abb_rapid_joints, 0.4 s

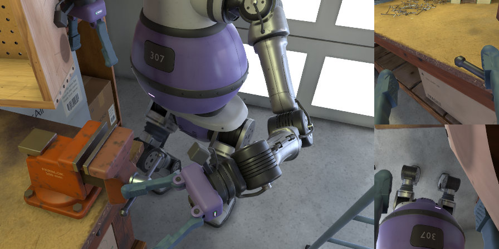R joints 113 3 -86 77 -69 100 -103, 443 42 1067, 0 0 -100, 0 -100 0, 100. L joints 33 36 0 87 78 -49 -29, 677 374 993, 87 -48 -13, -47 -87 13, 100. Torso joints 145. Camera 895 609 1475, -61 -42 -67, -57 82 0
T_ROB_R: MoveAbsJ [113.0,3.3,-85.6,77.3,-68.6,100.2,-103.1], vmax, fine, tool0;
T_ROB_R: g_MoveTo 100.0;
T_ROB_L: MoveAbsJ [33.4,35.5,0.4,86.9,77.7,-49.0,-28.8], vmax, fine, tool0;
T_ROB_L: g_MoveTo 100.0;
Set_torso [144.8];

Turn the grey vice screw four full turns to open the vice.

T_ROB_R: MoveAbsJ [113.0,3.3,-85.5,77.3,-68.6,100.2,-103.1], vmax, fine, tool0;
T_ROB_L: MoveAbsJ [24.9,33.4,2.6,87.8,80.3,-45.0,-35.9], vmax, fine, tool0;
